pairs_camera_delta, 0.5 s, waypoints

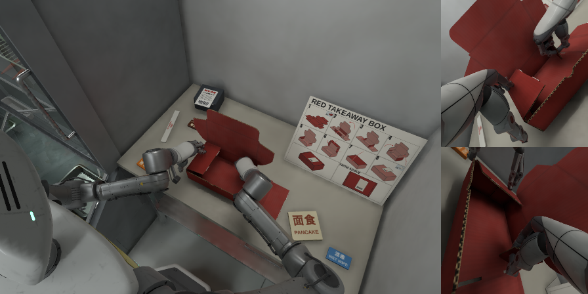R 99 112 1135, 17 33 93, -42 -83 37, 0, tips 17 33 121, 21 47 120, 7 50 66, -11 47 60. L -116 58 1120, 7 37 93, -69 68 -23, 104, tips 9 7 133, 24 -115 134, 6 -114 135, -11 -113 131. Base. Camera 1827, -2 -57 -82

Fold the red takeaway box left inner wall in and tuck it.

R: position x=-2 y=+10 z=+10 rotation rx=+0.0 ry=-0.4 rz=+0.3 thumb thumb_x=+2 thumb_y=+24 thumb_z=-8 index index_x=+4 index_y=-18 index_z=-14 middle middle_x=+0 middle_y=-1 middle_z=+2 ring ring_x=+0 ring_y=-1 ring_z=+0 | L: position x=-7 y=+1 z=+3 rotation rx=+0.0 ry=+3.2 rz=+6.6 thumb thumb_x=-1 thumb_y=+3 thumb_z=+0 index index_x=+2 index_y=-1 index_z=-1 middle middle_x=+1 middle_y=+3 middle_z=+1 ring ring_x=+0 ring_y=+0 ring_z=-1 | base forward=+0 left=+0 turn_left=+0.0
